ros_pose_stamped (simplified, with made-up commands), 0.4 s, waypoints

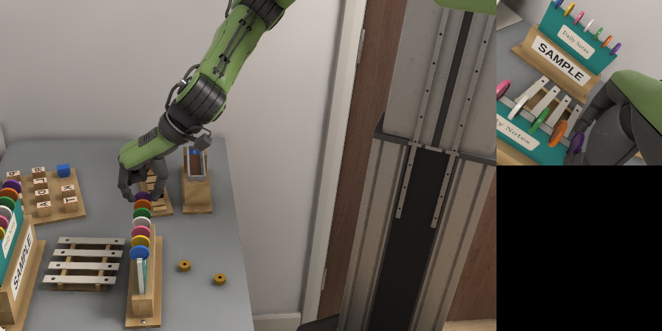R 345 -474 142, -1 -4 -100, 51 -86 3, 15, tips 14 25 124, 15 66 125, 6 45 63, -11 43 56. Base. Camera 1094 18 787, -78 -30 -54, -38 92 5
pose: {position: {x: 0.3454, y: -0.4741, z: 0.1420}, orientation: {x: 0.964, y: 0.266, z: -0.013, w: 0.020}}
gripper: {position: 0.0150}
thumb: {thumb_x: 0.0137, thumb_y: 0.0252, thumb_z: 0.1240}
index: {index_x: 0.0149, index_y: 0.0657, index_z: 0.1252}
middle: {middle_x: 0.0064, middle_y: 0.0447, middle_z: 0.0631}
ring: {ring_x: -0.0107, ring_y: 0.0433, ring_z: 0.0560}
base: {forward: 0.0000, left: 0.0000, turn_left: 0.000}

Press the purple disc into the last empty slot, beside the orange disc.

pose: {position: {x: 0.3430, y: -0.4741, z: 0.1471}, orientation: {x: 0.964, y: 0.266, z: -0.014, w: 0.022}}
gripper: {position: 0.0002}
thumb: {thumb_x: 0.0165, thumb_y: 0.0452, thumb_z: 0.1183}
index: {index_x: 0.0181, index_y: 0.0458, index_z: 0.1184}
middle: {middle_x: 0.0064, middle_y: 0.0448, middle_z: 0.0630}
ring: {ring_x: -0.0108, ring_y: 0.0434, ring_z: 0.0560}
base: {forward: -0.0001, left: 0.0000, turn_left: 0.000}
